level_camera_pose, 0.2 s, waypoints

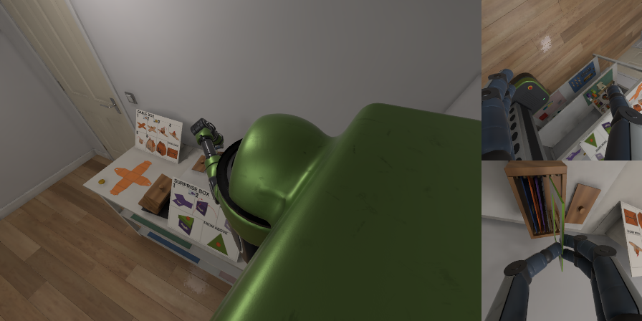R -154 720 798, -17 89 42, -98 -17 -3, 0, tips 0 -7 143, 12 6 146, -12 5 146. L -544 790 -490, -22 86 46, -43 -50 75, 126, tips 0 75 145, 12 -74 147, -12 -74 147. Base. Head -67 46. Camera 1815, 0 72 70, 100 0 0
R461680450483589542402483497000t500500500i500500500m500500500 L364697128478586546457450575126t500500500i500500500m500500500 B500500500 E500500

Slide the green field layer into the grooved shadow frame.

R461681449483589542402483497000t500527483i500477486m500474485
